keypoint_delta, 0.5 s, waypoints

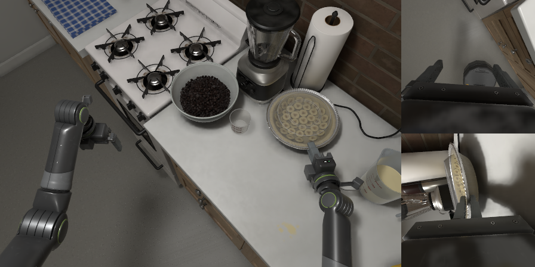R 289 884 386, -7 33 94, 3 94 -33, 9. L -378 853 396, 0 100 0, 100 0 -7, 110. Camera 1836, -6 89 45, 100 7 0

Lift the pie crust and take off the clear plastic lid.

R502498497498474504497458515 L500500500500500500500500500
